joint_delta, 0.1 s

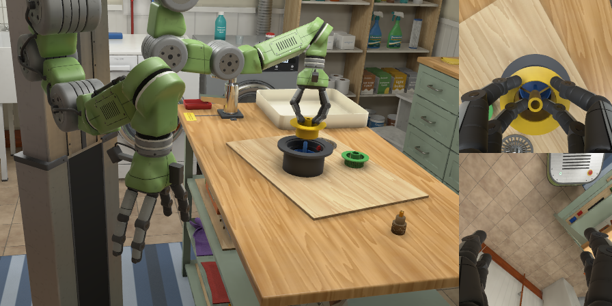R joints 25 -41 98 62 105 164 -10, 390 -361 214, -1 1 -100, 0 100 1, 126, tips 18 -74 147, 18 74 147, -18 74 147, -18 -74 147. L joints 51 -9 77 40 128 157 87, 394 458 182, 9 -26 -96, -94 -34 0, 37, tips 18 27 147, 18 -26 147, -18 -16 148, -18 16 148. Torso joints 821. Base. Camera 839 -1022 696, -40 83 -39, 89 45 5

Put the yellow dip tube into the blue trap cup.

R500500509500500500500500 L500501498501501499500500t500500500i500499500m500511496r500489496 B500500500
